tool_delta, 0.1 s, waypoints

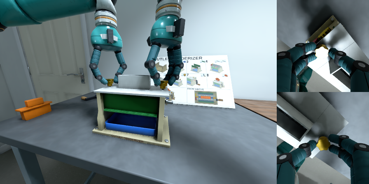R 70 30 262, -1 100 -1, 87 1 49, 22, tips 0 -21 145, 12 19 146, -12 19 146. L -93 32 306, -1 100 1, 87 0 49, 22, tips 0 20 146, 12 -21 146, -12 -18 147. Base. Head 29 14. Camera 188, 0 24 97, 100 0 0

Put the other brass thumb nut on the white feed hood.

R499499501500499424502t500500500i500501500m500501500 L500500499501499425506t500504499i500500500m500496499 B500500500 E499500
